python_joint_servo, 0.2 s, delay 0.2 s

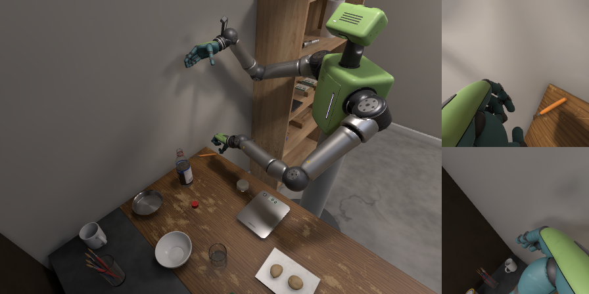R joints 65 34 -24 98 62 -66 79, 650 -132 604, 26 90 -34, 97 -26 4, 96, tips 15 -12 123, 21 106 124, 4 106 125, -13 107 122, -28 104 102. L joints 54 20 -79 85 29 -28 2, 604 -87 136, 52 -14 -84, -27 91 -31, 14, tips 17 -27 106, 17 -67 107, 6 -43 75, -10 -40 66, -21 -39 60. Camera 621 888 1012, -3 -75 -67, -100 8 -5
right.servo_j([1.140, 0.587, -0.417, 1.716, 1.078, -1.148, 1.385])
right.gripper.move(0.096)
right.move_thumb(0.015, -0.012, 0.123)
right.move_index(0.021, 0.106, 0.124)
right.move_middle(0.004, 0.106, 0.125)
right.move_ring(-0.013, 0.107, 0.122)
right.move_little(-0.028, 0.104, 0.102)
left.servo_j([0.945, 0.347, -1.375, 1.484, 0.510, -0.485, 0.032])
left.gripper.move(0.014)
left.move_thumb(0.017, -0.027, 0.106)
left.move_index(0.017, -0.067, 0.107)
left.move_middle(0.006, -0.043, 0.075)
left.move_ring(-0.010, -0.040, 0.066)
left.move_little(-0.021, -0.039, 0.060)

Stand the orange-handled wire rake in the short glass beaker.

right.servo_j([1.141, 0.586, -0.417, 1.716, 1.078, -1.148, 1.385])
left.servo_j([1.145, 0.010, -1.696, 1.022, 0.881, -0.408, -0.333])
left.move_thumb(0.017, -0.026, 0.107)
left.move_index(0.017, -0.067, 0.108)
